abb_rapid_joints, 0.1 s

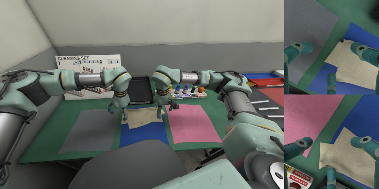R joints 84 48 -82 124 -139 130 132, 399 -243 54, -3 -13 -99, 23 96 -14, 76, tips 0 -46 146, 40 23 147, -40 23 147. L joints 97 8 -99 97 -121 108 10, 456 -6 56, 3 13 -99, 73 -68 -7, 75, tips 0 46 146, 39 -23 146, -40 -23 147. Torso joints 267. Base. Head -17 43. Camera 105 -26 507, 70 -22 -69, -30 -96 0
T_ROB_R: MoveAbsJ [83.5,48.4,-81.7,124.4,-138.9,129.6,132.4], vmax, fine, tool0;
T_ROB_R: g_MoveTo 75.9;
T_ROB_R: Set_thumb [0.0,-45.9,146.5];
T_ROB_R: Set_index [39.8,22.8,146.9];
T_ROB_R: Set_middle [-39.9,23.1,146.7];
T_ROB_L: MoveAbsJ [96.7,8.0,-98.7,97.2,-121.4,108.3,10.4], vmax, fine, tool0;
T_ROB_L: g_MoveTo 75.3;
T_ROB_L: Set_thumb [0.0,45.7,146.4];
T_ROB_L: Set_index [39.4,-22.7,146.3];
T_ROB_L: Set_middle [-39.7,-22.7,146.7];
Set_torso [266.6];
Set_base [0.0,0.0,0.0];
Set_head [-17.2,43.0];

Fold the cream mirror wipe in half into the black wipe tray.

T_ROB_R: MoveAbsJ [82.8,48.6,-81.9,124.9,-139.7,129.0,133.0], vmax, fine, tool0;
T_ROB_R: g_MoveTo 76.3;
T_ROB_R: Set_thumb [0.0,-46.1,146.5];
T_ROB_R: Set_index [40.4,22.6,146.9];
T_ROB_R: Set_middle [-39.9,23.2,146.7];
T_ROB_L: MoveAbsJ [96.2,8.1,-98.9,97.5,-122.2,107.7,11.1], vmax, fine, tool0;
T_ROB_L: g_MoveTo 75.7;
T_ROB_L: Set_thumb [0.0,45.9,146.4];
T_ROB_L: Set_index [39.8,-22.9,146.4];
T_ROB_L: Set_middle [-40.0,-22.7,146.5];
Set_base [0.0,-0.1,0.0];
Set_head [-17.3,43.0];
